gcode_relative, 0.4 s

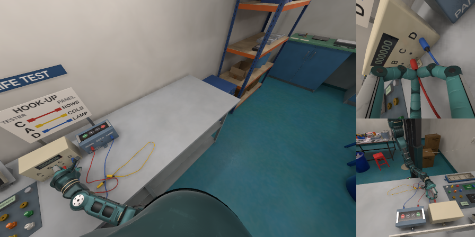R 210 618 53, 33 80 -51, -20 -47 -86, 2, tips 0 -7 135, 10 6 138, -7 4 136. Base. Camera 108 15 682, 66 12 -74, 18 -98 0

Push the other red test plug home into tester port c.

G91 G1 X1.1 Y0.6 Z0.3 A0.0 B0.0 C0.0 S0.0
